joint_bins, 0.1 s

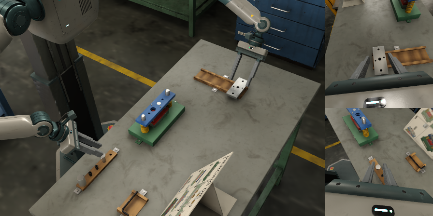R joints 0 77 -46 134 -145 33 17, 384 -288 94, 40 45 -80, 74 -67 -1, 30. L joints 62 43 -86 47 -52 70 -106, 668 353 62, -3 -64 -77, -100 4 0, 70. Torso joints 896. Base. Camera 1090 -808 1214, -40 54 -74, 84 55 -6

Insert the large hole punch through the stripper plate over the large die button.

128 128 128 128 128 128 128 60 128 128 128 128 128 128 128 139 128 128 128 128
